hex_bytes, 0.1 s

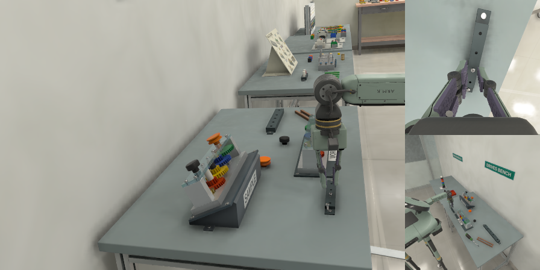R 286 508 1027, 0 100 0, 99 0 -13, 18. Base. Camera 568, -4 32 95, 99 11 0

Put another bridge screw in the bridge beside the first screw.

7F57F7813800800800D90800800800
